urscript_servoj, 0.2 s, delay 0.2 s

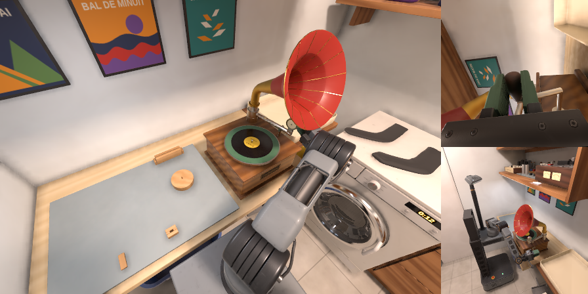R joints 75 63 75 -67 -84 -49, 381 -554 168, 98 -12 18, 18 1 -98, 21. Torso joints 535. Base. Camera 9 124 714, 59 -36 -72, -52 -85 0
servoj([1.3176, 1.0996, 1.3031, -1.1685, -1.4580, -0.8607])
rq_move(199)
set_torso([0.535])
set_base([0.000, 0.000, 0.0000])

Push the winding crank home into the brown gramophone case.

servoj([1.3127, 1.0754, 1.3571, -1.1622, -1.4679, -0.8899])
rq_move(255)
set_base([0.000, 0.000, -0.0001])
